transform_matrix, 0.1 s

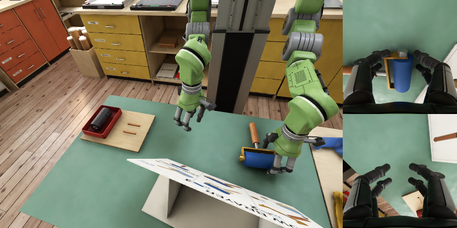R 472 -179 109, 4 -2 -100, 86 -51 5, 40, tips 19 -28 147, 18 28 147, -18 27 146, -18 -28 146. L 536 118 35, 0 0 -100, 100 0 0, 50, tips 19 37 146, 18 -29 146, -18 -52 147, -18 48 146. Base. Camera 884 -123 603, -65 -20 -73, -21 97 -8
right matrix: 0.509 0.860 0.040 0.472 0.861 -0.508 -0.022 -0.179 0.002 0.046 -0.999 0.109; gripper: 0.040; thumb: 0.019 -0.028 0.147; index: 0.018 0.028 0.147; middle: -0.018 0.027 0.146; ring: -0.018 -0.028 0.146
left matrix: -0.001 1.000 -0.002 0.536 1.000 0.001 -0.004 0.118 -0.004 -0.002 -1.000 0.035; gripper: 0.050; thumb: 0.019 0.037 0.146; index: 0.018 -0.029 0.146; middle: -0.018 -0.052 0.147; ring: -0.018 0.048 0.146
base: 0.000 0.000 0.000

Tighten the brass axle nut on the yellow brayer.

right matrix: 0.509 0.860 0.041 0.472 0.861 -0.508 -0.021 -0.179 0.003 0.046 -0.999 0.109; ring: -0.018 -0.027 0.146
left matrix: -0.002 1.000 -0.002 0.536 1.000 0.002 -0.004 0.118 -0.004 -0.002 -1.000 0.035; gripper: 0.092; thumb: 0.019 0.050 0.146; index: 0.018 -0.055 0.145; middle: -0.018 -0.062 0.147; ring: -0.018 0.058 0.146
